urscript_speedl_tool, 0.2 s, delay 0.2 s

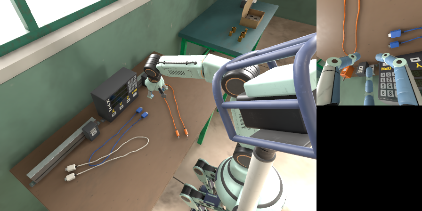R -14 739 741, 0 94 34, -100 0 -1, 41, tips 0 -33 147, 23 13 147, -23 13 147. Base. Camera 885, 1 76 65, 100 -1 0

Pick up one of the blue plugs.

speedl(in_tool([0.071, 0.116, 0.026, 0.25, -0.24, 0.65]), a=5)
rq_move(222)
set_thumb([0.000, 0.028, 0.008])
set_index([0.030, 0.016, 0.013])
set_middle([-0.030, 0.016, 0.013])
set_base([0.000, 0.000, 0.00])
